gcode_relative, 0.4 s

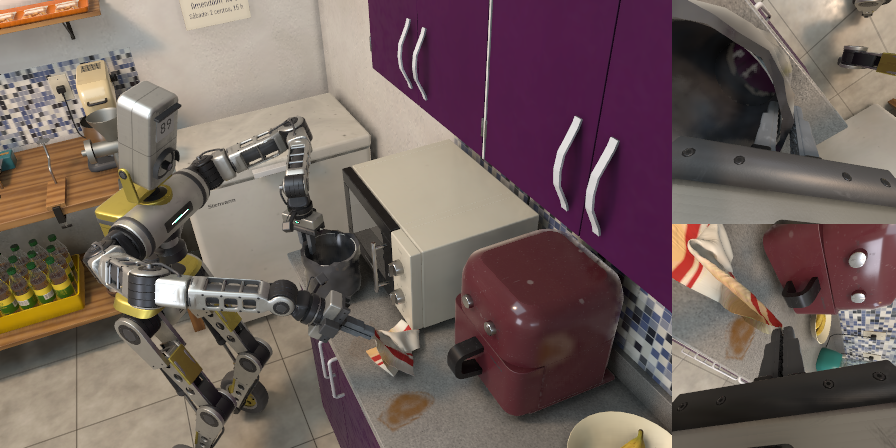R 740 -169 196, 77 32 -56, 51 22 83, 2. L 426 137 123, 5 -1 -100, -98 17 -5, 15. Camera 1153 -992 1163, -39 71 -59, 90 42 -10

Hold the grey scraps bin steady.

T1 G91 G1 X5.5 Y-7.9 Z7.4 A0.4 B-0.4 C-1.4 S4.3
T2 G91 G1 X1.1 Y-0.9 Z0.0 A0.0 B0.0 C0.0 S11.9
